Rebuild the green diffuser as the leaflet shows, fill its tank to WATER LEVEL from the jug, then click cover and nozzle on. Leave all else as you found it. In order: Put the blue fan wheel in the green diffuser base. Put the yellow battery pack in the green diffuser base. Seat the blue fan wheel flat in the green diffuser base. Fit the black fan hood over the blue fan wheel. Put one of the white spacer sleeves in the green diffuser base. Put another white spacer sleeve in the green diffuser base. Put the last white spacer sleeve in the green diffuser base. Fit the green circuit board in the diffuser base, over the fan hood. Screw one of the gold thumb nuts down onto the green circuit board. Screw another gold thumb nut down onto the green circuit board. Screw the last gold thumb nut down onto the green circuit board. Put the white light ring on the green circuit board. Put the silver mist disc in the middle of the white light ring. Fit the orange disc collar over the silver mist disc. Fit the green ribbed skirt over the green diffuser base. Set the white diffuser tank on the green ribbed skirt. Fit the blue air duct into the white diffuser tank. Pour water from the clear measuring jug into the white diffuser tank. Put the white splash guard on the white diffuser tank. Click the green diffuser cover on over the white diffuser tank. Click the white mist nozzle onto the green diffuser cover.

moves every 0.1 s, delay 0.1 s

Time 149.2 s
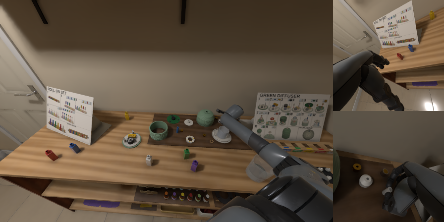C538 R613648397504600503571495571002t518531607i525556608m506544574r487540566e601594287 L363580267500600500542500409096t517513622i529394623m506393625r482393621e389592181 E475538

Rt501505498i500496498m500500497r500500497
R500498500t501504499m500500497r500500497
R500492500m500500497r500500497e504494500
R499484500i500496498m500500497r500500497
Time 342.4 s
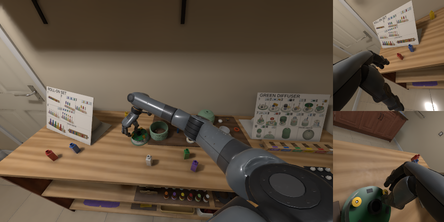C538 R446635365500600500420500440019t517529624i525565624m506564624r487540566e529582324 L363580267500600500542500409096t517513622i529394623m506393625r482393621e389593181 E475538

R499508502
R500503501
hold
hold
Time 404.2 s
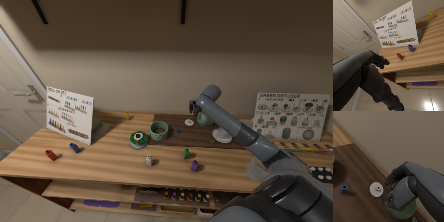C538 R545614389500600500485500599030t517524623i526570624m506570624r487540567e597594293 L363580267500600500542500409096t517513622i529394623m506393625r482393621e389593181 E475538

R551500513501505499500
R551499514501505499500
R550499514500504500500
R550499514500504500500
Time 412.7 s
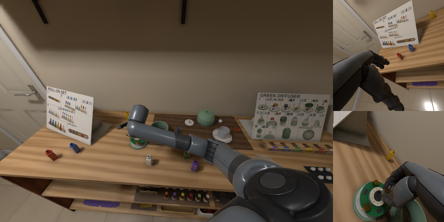C538 R455627363500600500459500591012t517531623i525560625m506559624r486543556e549603312 L363580267500600500542500409096t517513622i529394623m506393625r482393621e390593181 E475538

Rt501511497i499492497m500496498
hold
hold
R501501501497500498500
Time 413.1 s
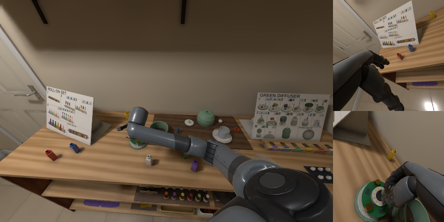C538 R455628363500600500459500591012t517531623i525560625m506559624r486543556e549604312 L363580267500600500542500409096t517513622i529394623m506393625r482393621e390593181 E475538

R500502502493500496500
R499503503490500496500
R499504503489500495500
R499505503490500495500
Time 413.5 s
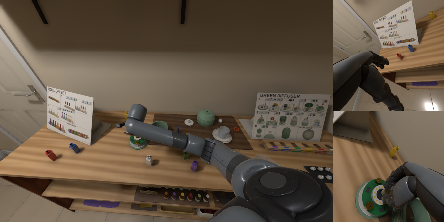C538 R455630363505599488459513590012t517531623i525560625m506559624r486543556e544601314 L363580267500600500542500409096t517513622i529394623m506393625r482393621e389593181 E475538

R499505502493500497500t502512496
R500504500
R501502500499500499500
R500502500
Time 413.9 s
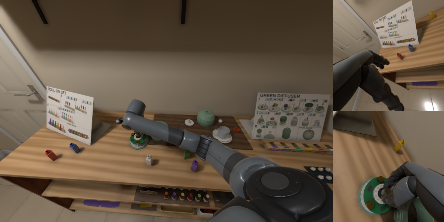C538 R455631363510597480460523589012t517531623i525560625m506559624r486543556e541600315 L363580267500600500542500409096t517513622i529394623m506393625r482393621e390593181 E475538

R500502500
R500502500
R500502501
R500501501502500501500
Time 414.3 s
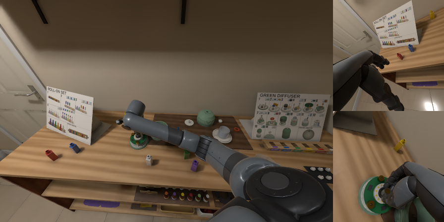C538 R455632364510597479460523589012t517531623i525560625m506559624r486543556e541600315 L363580267500600500542500409096t517513622i529394623m506393625r482393621e390593181 E475538

R500500500504500502500
R500500499506500503500
R501500498508500504500
R502502498509500504500
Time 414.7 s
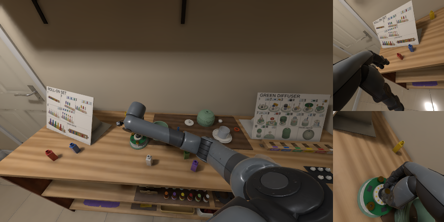C538 R455633364507599485459517590012t517531623i525560625m506559624r486543556e543602314 L363580267500600500542500409096t517513622i529394623m506393625r482393621e390593181 E475538

R501502498508500504500
R501502498507500503500t501514496i499492497
R501501499506500502500i499491497m500495498
R501502499503500502500
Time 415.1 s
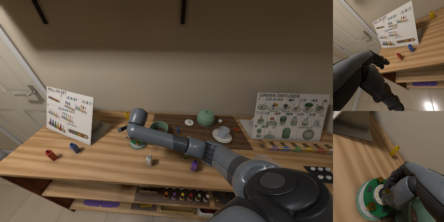C538 R455633363502600498459502591012t517531623i525560624m506559624r486543556e549605311 L363580267500600500542500409096t517513622i529394623m506393625r482393621e389593181 E475538

Rt502515496
Rt502516496i499490497
R500501500m500494498
Rt502511497i499492497m500496499
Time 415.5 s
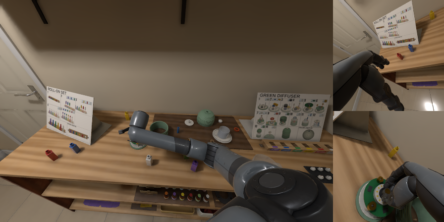C538 R455634363500600500459500591012t516531623i525560625m506559624r486543556e549606310 L363580267500600500542500409096t517513622i529394623m506393625r482393621e389593181 E475538

hold
Rt501509498i500494498m500497499
Rt500503499i500498499m500499499
Rt499500500i500501500m500501500
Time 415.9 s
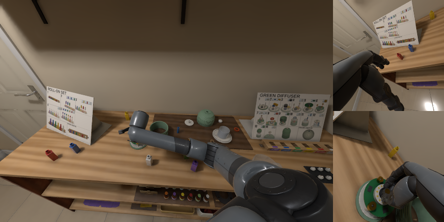C538 R455634363500600500459500591012t517531624i525560624m506559624r486543556e549606310 L363580267500600500542500409096t517513622i529394623m506393625r482393621e389593181 E475538

Rt500499500i500501500m500502500
Rt500499500i500502500m500503500
Rt500498499i500503500m500503500
Rt500496499i501506500m500507500r500499502
